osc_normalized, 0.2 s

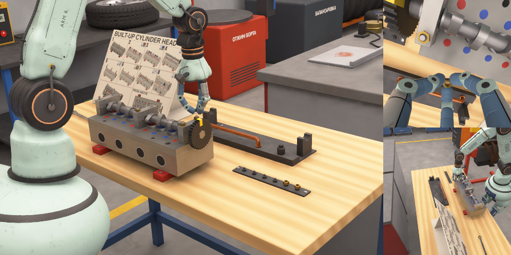R 365 -172 155, 1 -1 -100, 39 92 -1, 9, tips 0 -12 146, 11 6 146, -11 6 146. Base. Camera -793 -885 655, 78 50 -38, 51 -86 -6

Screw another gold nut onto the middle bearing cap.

[-0.028, 0.239, 0.061, -0.003, -0.004, 0.694, 1.00, 0.000, 0.000, 0.000, 0.000, 0.000, 0.000, 0.000, 0.000, 0.000, 0.000, 0.000, 0.000]
